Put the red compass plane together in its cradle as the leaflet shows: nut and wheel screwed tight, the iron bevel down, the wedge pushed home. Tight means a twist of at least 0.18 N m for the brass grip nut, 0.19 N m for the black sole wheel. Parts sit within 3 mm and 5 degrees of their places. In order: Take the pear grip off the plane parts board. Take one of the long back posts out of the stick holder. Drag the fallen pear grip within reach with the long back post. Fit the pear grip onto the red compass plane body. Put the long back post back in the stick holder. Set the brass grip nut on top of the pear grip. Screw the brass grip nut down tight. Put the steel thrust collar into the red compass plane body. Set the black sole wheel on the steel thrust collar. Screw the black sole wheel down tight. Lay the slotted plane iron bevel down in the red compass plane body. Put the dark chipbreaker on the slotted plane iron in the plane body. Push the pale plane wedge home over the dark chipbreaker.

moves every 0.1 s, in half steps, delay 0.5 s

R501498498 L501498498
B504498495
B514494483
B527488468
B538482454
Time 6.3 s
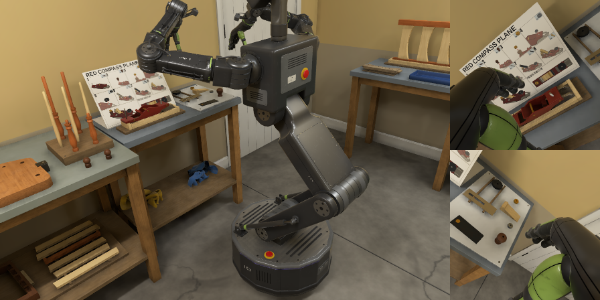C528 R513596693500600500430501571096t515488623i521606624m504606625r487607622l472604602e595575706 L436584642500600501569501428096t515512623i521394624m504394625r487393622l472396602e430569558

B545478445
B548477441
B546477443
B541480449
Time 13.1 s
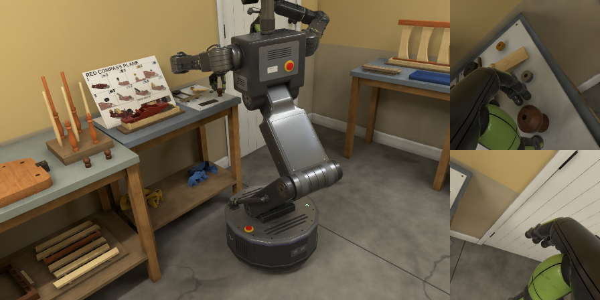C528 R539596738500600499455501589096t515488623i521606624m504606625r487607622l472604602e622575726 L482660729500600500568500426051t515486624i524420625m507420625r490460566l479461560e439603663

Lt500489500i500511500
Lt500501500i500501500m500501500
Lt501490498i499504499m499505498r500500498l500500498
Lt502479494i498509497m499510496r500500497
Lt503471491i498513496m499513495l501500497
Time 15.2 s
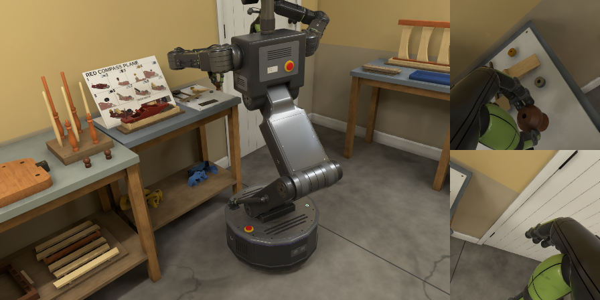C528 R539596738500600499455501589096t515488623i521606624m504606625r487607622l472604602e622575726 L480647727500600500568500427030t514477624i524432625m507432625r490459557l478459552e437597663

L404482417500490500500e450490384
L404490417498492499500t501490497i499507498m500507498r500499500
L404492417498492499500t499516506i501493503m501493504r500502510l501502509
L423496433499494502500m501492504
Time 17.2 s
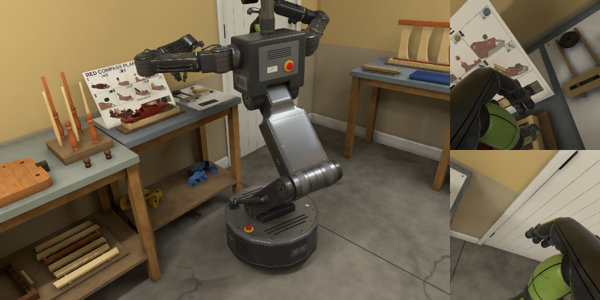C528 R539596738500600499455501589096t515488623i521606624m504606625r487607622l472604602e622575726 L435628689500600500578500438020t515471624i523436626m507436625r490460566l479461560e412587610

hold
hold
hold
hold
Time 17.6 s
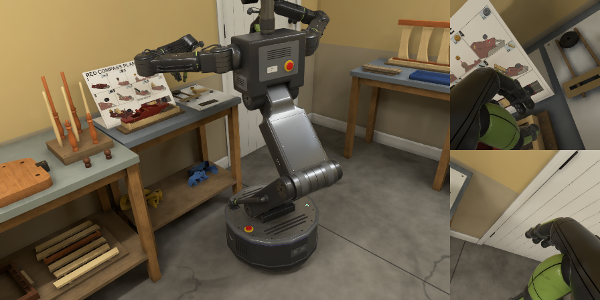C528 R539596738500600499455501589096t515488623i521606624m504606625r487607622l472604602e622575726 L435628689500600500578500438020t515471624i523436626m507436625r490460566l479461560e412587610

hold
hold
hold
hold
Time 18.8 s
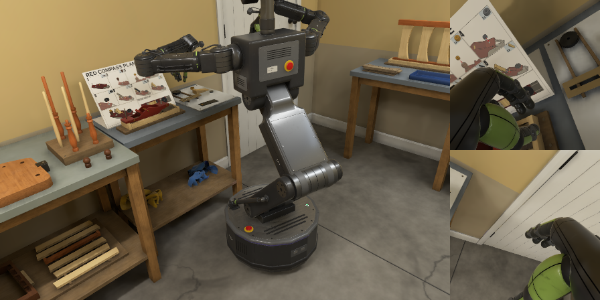C528 R539596738500600499455501589096t515488623i521606624m504606625r487607622l472604602e622575726 L435628689500600500578500438020t515471624i523436626m507436625r490460566l479461560e412587610

L511492478500532500500t500518500
L515492472500542500500
L517490466500552500500
L520488462501560498500
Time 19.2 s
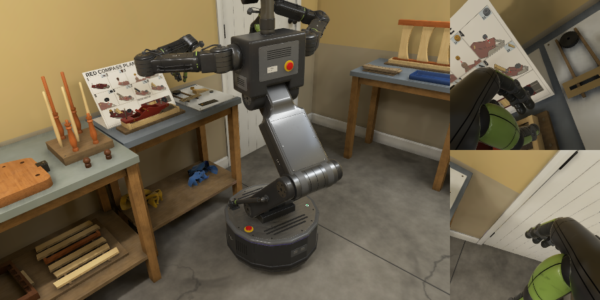C528 R539596738500600499455501589096t515488623i521606624m504606625r487607622l472604602e622575726 L435628689500600500578500437020t515471624i523436626m507436625r490460566l479461560e412587610

L521486461501564498500
L522486459500564500500
L522488459498564499500
L521488461500564497500
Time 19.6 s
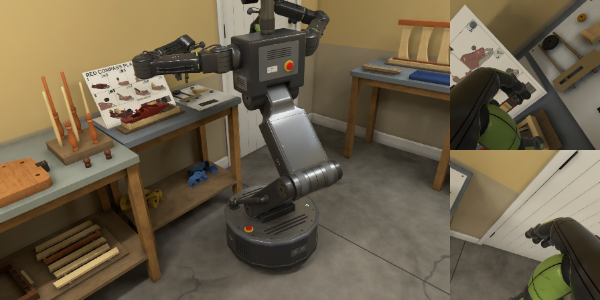C528 R539596738500600499454501589096t515488623i521606624m504606625r487607622l472604602e622575726 L438627684500600500558500419056t515488624i523418626m507417625r490460566l479461560e412587600

L519488460500564497500
L520488458500566500500
L521486461500566500500
L521486461498564499500
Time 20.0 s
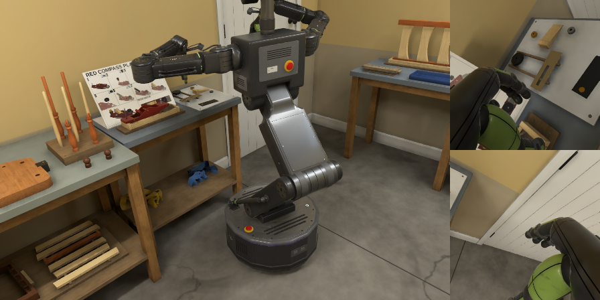C528 R539596738500600499455501589096t515488623i521606624m504606625r487607622l472604602e622575726 L443624674499600500508500400057t515490624i523417626m507417625r490460566l479461560e416586580

L517490466498556499500
L515492472498546499500
L512492479498534499500
L509494484498526499500
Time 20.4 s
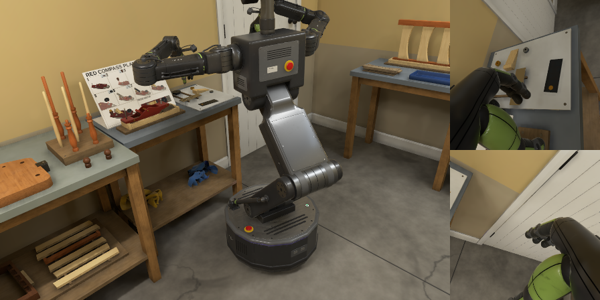C528 R539596738500600499455501589096t515488623i521606624m504606625r487607622l472604602e622575726 L446622667499600501466500406057t515490624i523417626m507417625r490460566l479461560e419586573

L505496489500516500500
L505498493500510500500
hold
L501498498
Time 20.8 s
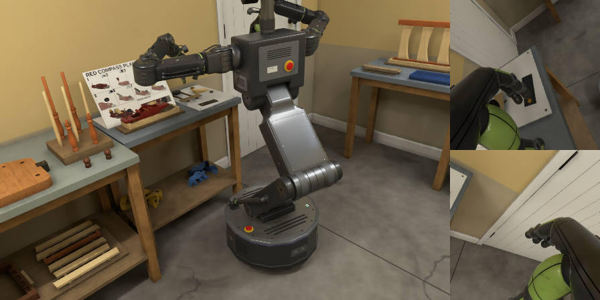C528 R539596738500600499455501589096t515488623i521606624m504606625r487607622l472604602e622575726 L450620660500600500433500425057t515490624i523417626m507417625r490460566l479461560e420586572

hold
hold
hold
hold
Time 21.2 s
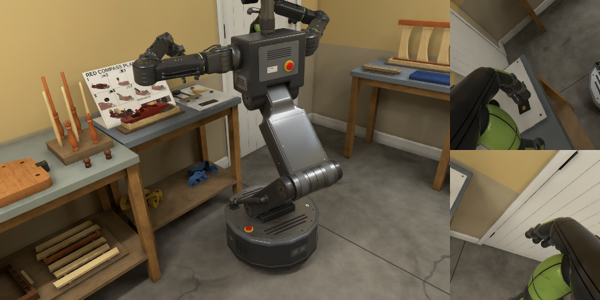C528 R539596738500600499454501589096t515488623i521606624m504606625r487607622l472604602e622575726 L451620658500600500425500434057t515490624i523417626m507417625r490460566l479461560e419586572

L503498500
L504498501
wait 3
R506498499502488501500
R510500497502474501500
R513500495500458500500
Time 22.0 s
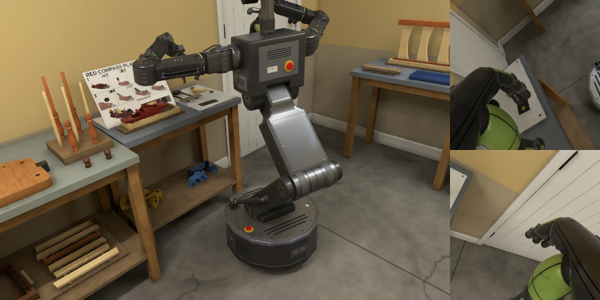C528 R539596738500600499455501589096t515488623i521606624m504606625r487607622l472604602e622575726 L451620658500600500425500433057t515490624i523417626m507417625r490460566l479461560e419586573

R515502496500444500500
R520502497500430500500
R522502493500420500500
R522502493500414500500
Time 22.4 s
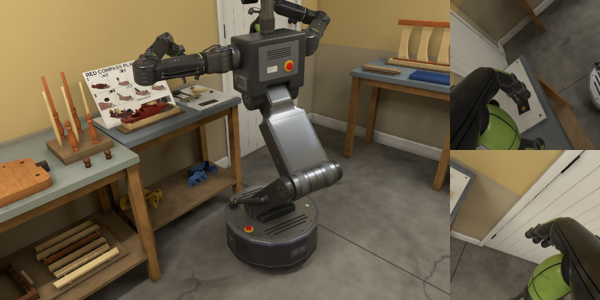C528 R540596738500600500446500584096t515488623i521606624m504606625r487607622l472604602e625576725 L451620658500600500425500433057t515490624i523417626m507417625r490460566l479461560e419586573

R522502493500412500500
R521502495500412500500 L500500500
R521502495500412500500e486510510
R522504493500412500500
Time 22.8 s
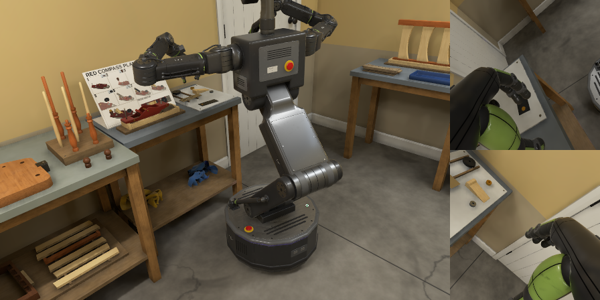C528 R543597737500600500416500554096t515488623i521606624m504606625r487607622l472604602e631580722 L451620658500600500425500433057t515490624i523417626m507417625r490460566l479461560e419586573

R522504493501412498500
R522504493501412498500
R520502492501416498500
R517500493501426498500
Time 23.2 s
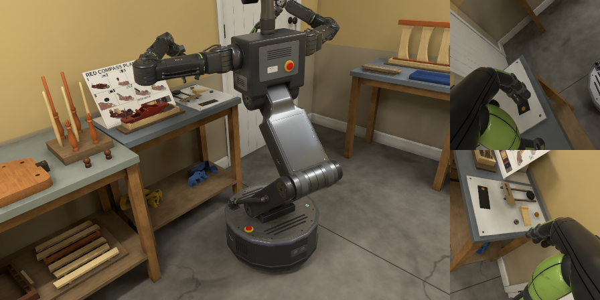C528 R547597735500600500400500492096t515488623i521606624m504606625r487607622l472604602e634585720 L451620658500600500425500433057t515490624i523417626m507417625r490460566l479461560e419586573

R513500495500438497500e465488514 Le500502500
R511500495500456497500e480478508
R510500497501470498500e490480503
R507500497500484500500e493488503
